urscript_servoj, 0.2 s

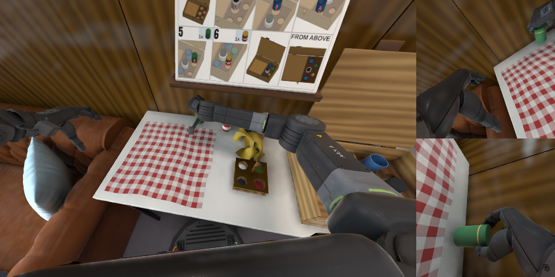R joints 71 17 -85 79 17 -52 27, 643 -16 89, 52 -29 -80, 67 72 18, 44, tips 15 16 125, 23 76 125, 6 75 125, -10 42 56, -22 42 51. L joints 89 91 -84 126 69 -51 33, 423 358 223, 17 -3 -99, -97 17 -17, 96, tips 15 12 123, 21 -106 124, 4 -106 125, -13 -107 122, -28 -104 102. Torso joints 303. Base. Camera 84 -5 586, 60 -6 -79, -9 -100 0
servoj([1.2318, 0.2988, -1.4757, 1.3747, 0.3054, -0.9118, 0.4677]) # right
rq_move(137) # right
set_thumb([0.015, 0.016, 0.125]) # right
set_index([0.023, 0.076, 0.125]) # right
set_middle([0.006, 0.075, 0.125]) # right
set_ring([-0.010, 0.042, 0.056]) # right
set_little([-0.022, 0.042, 0.051]) # right
servoj([1.5575, 1.5964, -1.4667, 2.2049, 1.1966, -0.8903, 0.5774]) # left
rq_move(0) # left
set_thumb([0.015, 0.012, 0.123]) # left
set_index([0.021, -0.106, 0.124]) # left
set_middle([0.004, -0.106, 0.125]) # left
set_ring([-0.013, -0.107, 0.122]) # left
set_little([-0.028, -0.104, 0.102]) # left
set_torso([0.303])
set_base([0.000, 0.000, 0.0000])

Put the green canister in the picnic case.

servoj([1.2317, 0.3038, -1.4750, 1.3841, 0.3052, -0.9162, 0.4688]) # right
rq_move(176) # right
set_thumb([0.018, 0.053, 0.114]) # right
set_index([0.022, 0.056, 0.121]) # right
set_middle([0.006, 0.056, 0.119]) # right
set_ring([-0.011, 0.042, 0.056]) # right
set_little([-0.021, 0.041, 0.052]) # right
